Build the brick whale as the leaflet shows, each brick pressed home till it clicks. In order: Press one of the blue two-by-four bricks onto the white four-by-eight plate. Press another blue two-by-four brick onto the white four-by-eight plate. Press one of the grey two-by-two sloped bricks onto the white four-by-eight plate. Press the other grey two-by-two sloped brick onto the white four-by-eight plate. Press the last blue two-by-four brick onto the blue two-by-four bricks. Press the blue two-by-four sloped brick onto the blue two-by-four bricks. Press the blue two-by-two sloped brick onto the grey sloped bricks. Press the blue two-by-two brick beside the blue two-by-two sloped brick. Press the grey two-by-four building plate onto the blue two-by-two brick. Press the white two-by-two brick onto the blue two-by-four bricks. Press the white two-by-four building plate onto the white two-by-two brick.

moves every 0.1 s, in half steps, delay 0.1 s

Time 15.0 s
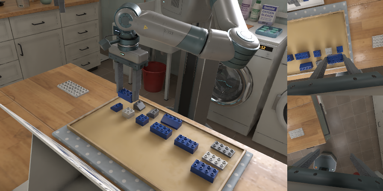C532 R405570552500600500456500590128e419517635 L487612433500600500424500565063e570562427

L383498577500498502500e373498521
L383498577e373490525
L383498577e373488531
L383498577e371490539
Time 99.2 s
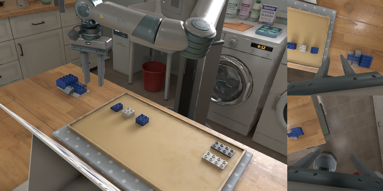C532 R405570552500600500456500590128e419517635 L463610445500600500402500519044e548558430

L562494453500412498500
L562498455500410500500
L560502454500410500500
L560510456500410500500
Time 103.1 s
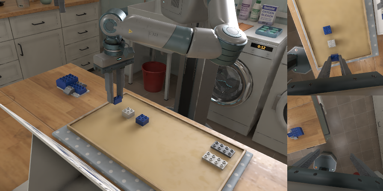C532 R405570552500600500456500590128e420517635 L480614431500600500423500437031e564560427

L463470534500584500500
L459478538500588500500e450486506
L457486538500588500500e448488508
L457490538500588500500e448492510
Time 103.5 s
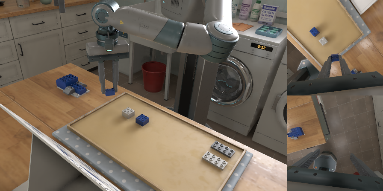C532 R405570552500600500456500590128e420517635 L474611437500600500402500479031e557558427

L458494540500588500500
L457494538500588502500
L456496540498588502500
L456496538498586502500
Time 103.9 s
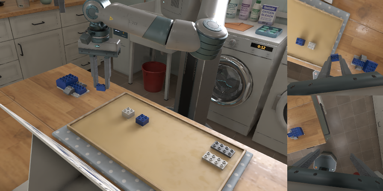C532 R405570552500600500456500590128e420517635 L467610442500600500404500529031e550557429

L456496540498586500500
L458496540500588500500
L458498540500588500500
L457498538500588500500
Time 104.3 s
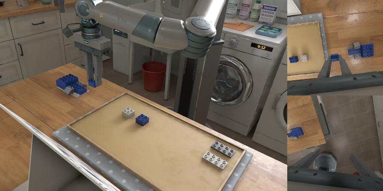C532 R405570552500600500456500590128e420517635 L459610448500600500429500571031e542557432

L456496538500588500500e447488520
L456496538500588500500
L456496540500588500500
L458496540498588502500
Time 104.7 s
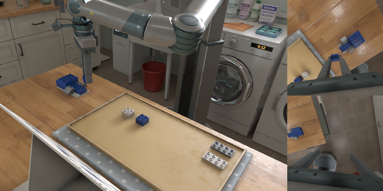C532 R405570552500600500456500590128e419517635 L452610454500600500471500596031e534555435

L458500540498588502500
L457500538498588502500
L457504538500588500500
L457510538500586500500
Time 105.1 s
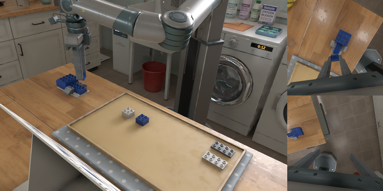C532 R405570552500600500456500590128e420517635 L445610460500600500520500598031e526554438

L461522536500578500500
L465532531500568500500
L477544521500546500500
L488548512
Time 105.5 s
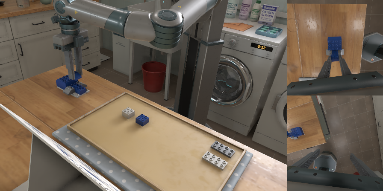C532 R405570552500600500456500590128e419517635 L438615465501600500557500582031e520556443

L498538506
hold
hold
L502500502
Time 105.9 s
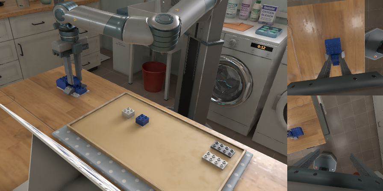C532 R405570552500600500456500590128e420517635 L438620466500600500560500580031e520558443

hold
hold
hold
hold
L502498500
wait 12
L500500502
L498502502e492496504
L498504504
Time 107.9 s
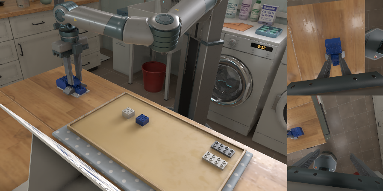C532 R405570552500600500456500590128e420517635 L438620466500600500560500580031e520558443

L498504502
L500504502
L502506502
L502512502
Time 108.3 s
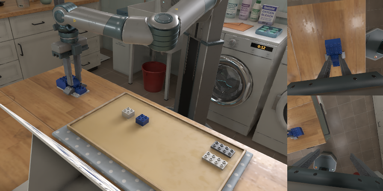C532 R405570552500600500456500590128e420517635 L437621466500600500560500580031e520558444

L502518502
L502522500
L502524500
hold
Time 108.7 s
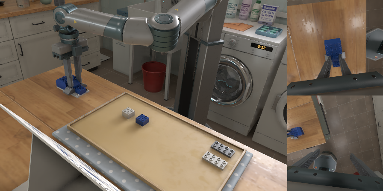C532 R405570552500600500456500590128e420517635 L437622466500600500560500580031e520559444

hold
L502510500
L502500500
L502498500
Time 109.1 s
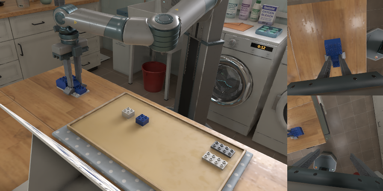C532 R405570552500600500456500590128e420517635 L437622466500600500560500580031e520559444

hold
L504498502
hold
hold
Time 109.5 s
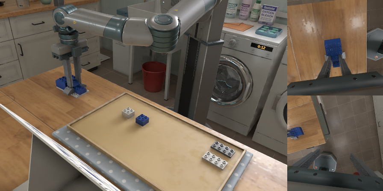C532 R404570552500600500456500590128e420517635 L437622466500600500560500580031e520559444

hold
hold
L502498502500502500512
hold
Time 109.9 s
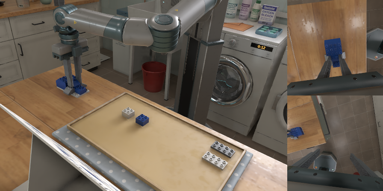C532 R405570552500600500456500590128e420517635 L437622466500600500560500580032e520559444

hold
hold
L502492500
L502476500
L508454496
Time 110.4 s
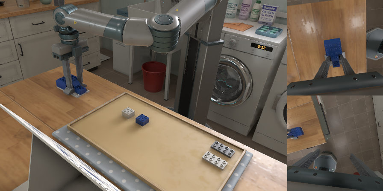C532 R405570552500600500456500590128e420517635 L437622466500600500561500580043e520558444

L531438477
L556434456
L585448434
L599468424500502500500
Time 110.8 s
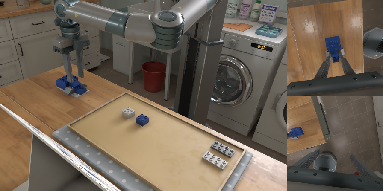C532 R404570552500600500456500590128e420517635 L442613462500600500561500580043e527554438

L607484418e604486446
L609492416e604488452
L609496416500502498500e610484455
L609496416
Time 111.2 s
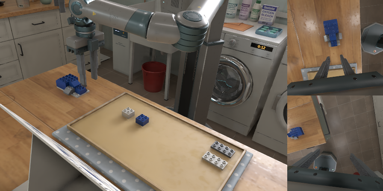C532 R405570552500600500456500590128e420517635 L459610448500600500561501579043e545552430

L609494418500504498500
L609494418
L607494416
L607496416500502500500
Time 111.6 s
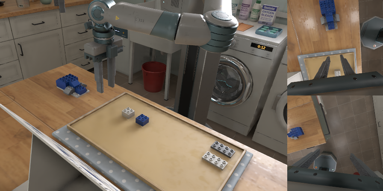C532 R405570552500600500456500590128e419517635 L477610434500600500563500578043e564549425

L607494416500502500500
L607496418
L605506420500502500500
L595520426
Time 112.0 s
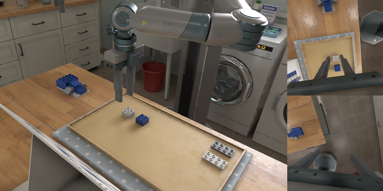C532 R405570552500600500456500590128e419517635 L494610421500600500563500577043e582546423

L570534447500502500500
L541540470
L518532489
hold
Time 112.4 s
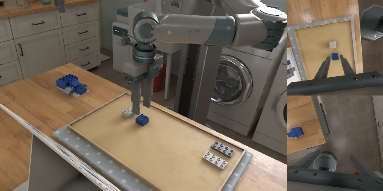C532 R405570552500600500456500590128e419517635 L505615412500600500564500577043e590546424

hold
hold
hold
hold
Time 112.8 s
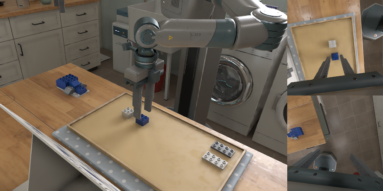C532 R405570552500600500456500590128e419517635 L505617412500600500564500577043e590546424

hold
hold
L498496504
hold
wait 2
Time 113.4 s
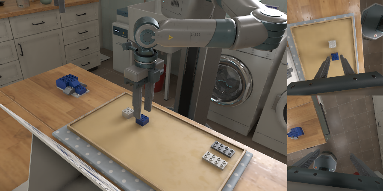C532 R405570552500600500456500590128e419517635 L505617412500600500564500577043e590546424

L502500502
L502512502
L502526502
L502536502
L500536502
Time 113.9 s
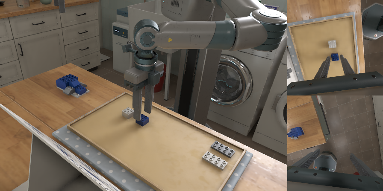C532 R405570552500600500456500590128e419517635 L505620412500600500564500577043e590548424

L500526502
hold
hold
L502498502500500500475
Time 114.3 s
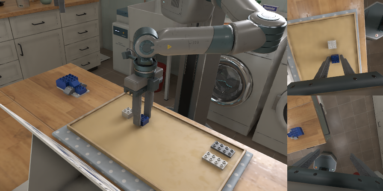C532 R405570552500600500456500590128e419517635 L505624412500600500564500577043e589549424

hold
hold
hold
L500492504
L500474504
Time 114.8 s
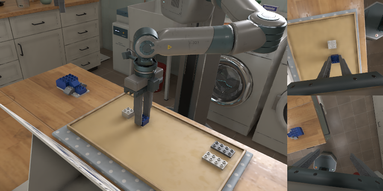C532 R405570552500600500456500590128e419517635 L505624412500600500564500577031e589549424

L494450508e488482496
L475428525
L450422546
L421436569500498500500
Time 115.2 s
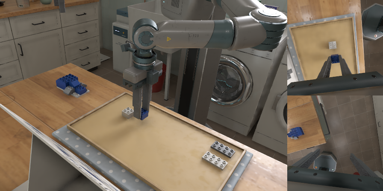C532 R405570552500600500456500590128e419517635 L502615414500600500564500577031e587546423

L401460582
L392480590500496498500
L388492595
L390494595498496500500
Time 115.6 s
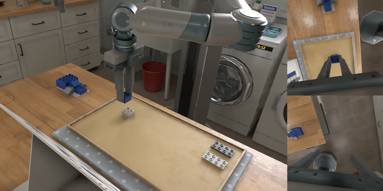C532 R405570552500600500456500590128e419517635 L485610428501600500563499578031e570549424

L388496597
L390496597e377512529
L388496597500498502500
L388496595500496502500
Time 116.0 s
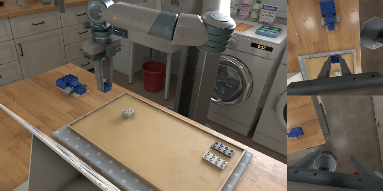C532 R405570552500600500456500590128e420517635 L467610442501600500562500579031e550551428

L388500595
L394516590
L405536582500498502500
L432552559
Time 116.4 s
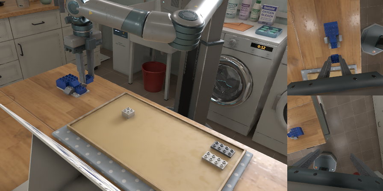C532 R405570552500600500456500590128e420517635 L449612457501600500560500580031e531554436

L463556534
L488542512
hold
hold
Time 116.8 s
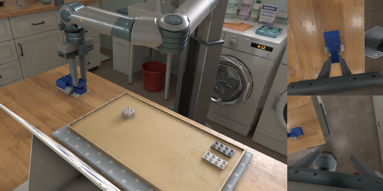C532 R405570552500600500456500590128e420517635 L444620461500600500560500580031e527558439

L502500502
hold
hold
hold
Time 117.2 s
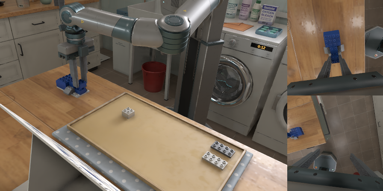C532 R405570552500600500456500590128e420517635 L444620461500600500560500580031e527558439

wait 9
L498500504500498498500
L496504504
L496506506
L498506504
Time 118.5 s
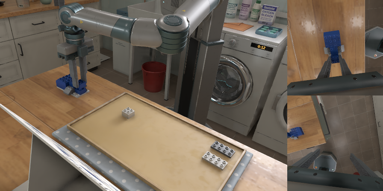C532 R405570552500600500456500590128e419517635 L443621461501600500559500580031e526558440

L500504504
L502506502
L502512502
L502518500
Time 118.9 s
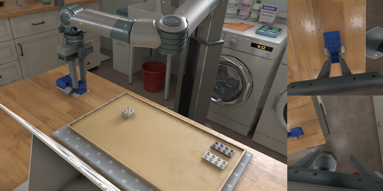C532 R405570552500600500456500590128e419517635 L443622461500600500559500581031e526559440

L502520500
L502524500
hold
L502518500
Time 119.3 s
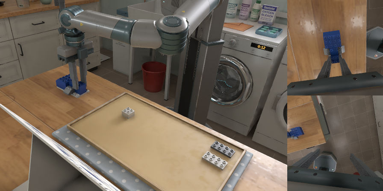C532 R405570552500600500456500590128e419517635 L443623461500600500559500580031e526559440

L502508500
L502500500
L502498500
hold
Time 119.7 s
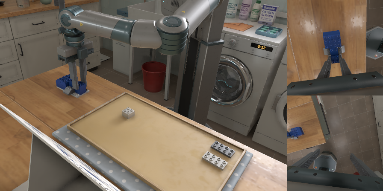C532 R404570552500600500456500590128e419517635 L443623461500600500559500580031e526559440

hold
L504498502
hold
hold
hold
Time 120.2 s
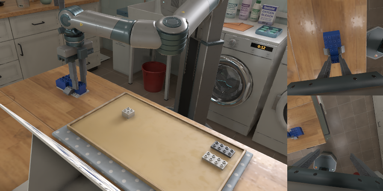C532 R405570552500600500456500590128e420517635 L443623461500600500559500581031e526559440

hold
hold
L504498502
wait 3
L502498500500500500512
hold
